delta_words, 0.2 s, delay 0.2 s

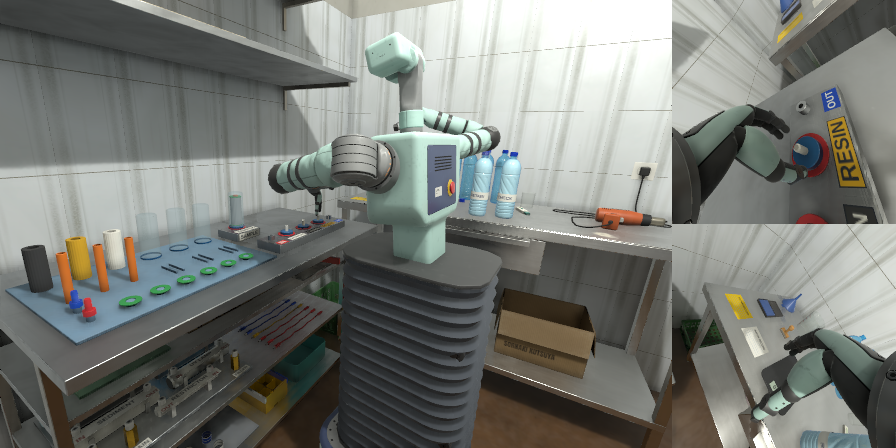R 316 79 1459, 0 100 1, 11 -1 99, 81, tips 13 -10 103, 18 89 104, 3 90 105. L -69 310 1340, 0 100 1, -2 1 -100, 51, tips 12 -8 104, 20 -71 105, 5 -71 106. Base. Camera 393, 1 26 97, 100 -3 0

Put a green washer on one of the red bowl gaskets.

R right 0 tipaway 0 L left 35 up 10 near 59 ccw 5 close 1t501500500i500501500m500500499 B500500500
